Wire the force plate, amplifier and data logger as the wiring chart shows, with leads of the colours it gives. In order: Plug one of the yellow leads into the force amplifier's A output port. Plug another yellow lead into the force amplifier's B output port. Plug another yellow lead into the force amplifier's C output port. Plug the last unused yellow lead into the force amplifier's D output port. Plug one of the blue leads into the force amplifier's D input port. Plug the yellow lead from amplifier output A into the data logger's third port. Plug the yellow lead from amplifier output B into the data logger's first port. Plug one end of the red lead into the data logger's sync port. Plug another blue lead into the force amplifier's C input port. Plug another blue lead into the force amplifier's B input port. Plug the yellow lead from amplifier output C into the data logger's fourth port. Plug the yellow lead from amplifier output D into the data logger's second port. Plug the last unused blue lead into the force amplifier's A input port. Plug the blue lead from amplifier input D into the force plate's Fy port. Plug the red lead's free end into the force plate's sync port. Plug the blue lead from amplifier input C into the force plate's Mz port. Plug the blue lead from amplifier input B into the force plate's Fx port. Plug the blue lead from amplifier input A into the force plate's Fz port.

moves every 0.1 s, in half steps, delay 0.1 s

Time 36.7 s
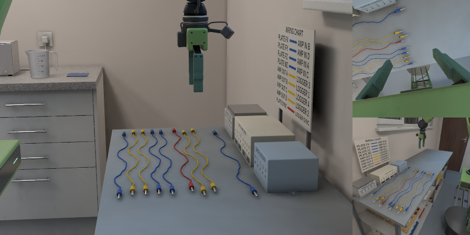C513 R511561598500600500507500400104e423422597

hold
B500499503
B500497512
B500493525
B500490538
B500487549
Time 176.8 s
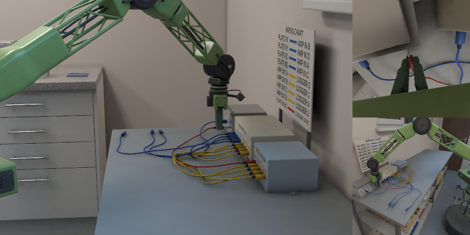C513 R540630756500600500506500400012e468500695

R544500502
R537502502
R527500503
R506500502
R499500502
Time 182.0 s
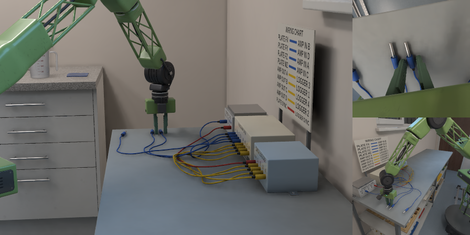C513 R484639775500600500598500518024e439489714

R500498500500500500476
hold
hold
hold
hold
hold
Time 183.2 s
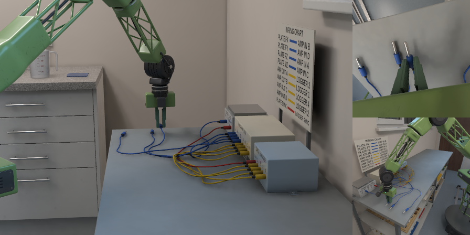C513 R484631775501600500600499509012e437485712

R527420491499560502500
R545430488500560500500
R565452484500560500500
R577470480500562500500
R585488478500562500500
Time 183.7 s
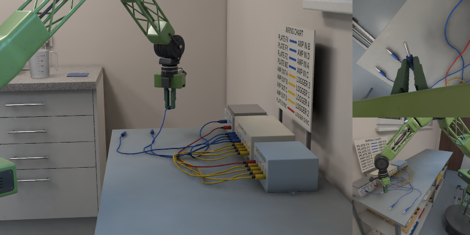C513 R496613772500600500590500456012e438477704

R588498478500562500500
R588508478500560500500
R586512476501560498500
R582520479501560498500
R580530482500562500500
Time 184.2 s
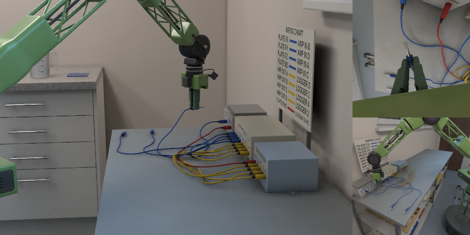C513 R519614766500600500551500414012e451484699

R572546487500562500500
R560560491500558500500
R543562496501538498500
R529556499499518497500
R514532500
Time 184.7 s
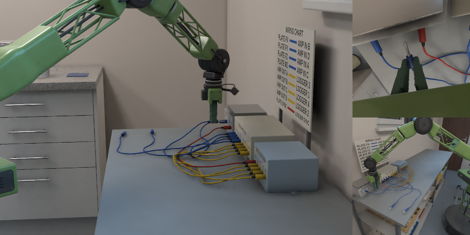C513 R535628764499600500508500400012e464498699

R504510500500502500500
hold
hold
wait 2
R499500502
R497500501
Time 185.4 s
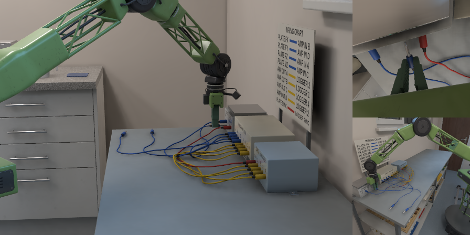C513 R536630764500600500506500400012e466502700

hold
hold
hold
R509500501
R519500503
R529502502
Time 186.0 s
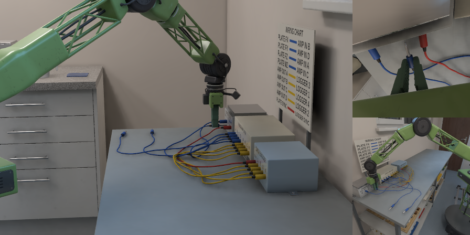C513 R536630764500600500506500400012e466502700

R537502502
R543500504
R546500503
R537500502
R527502503
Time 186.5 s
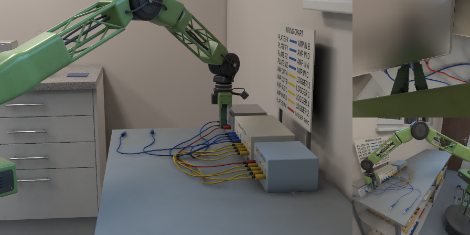C513 R544630764499600499506499400012e470509700

R508500503
R502500501
R499500502
hold
hold
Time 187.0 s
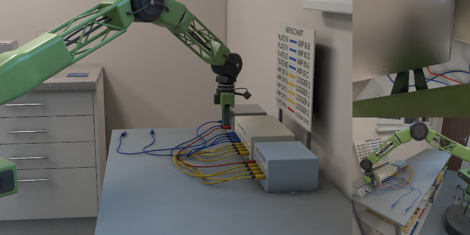C513 R546630765499600500506500400012e471509699

hold
R501500498501500498512
hold
hold
hold
hold
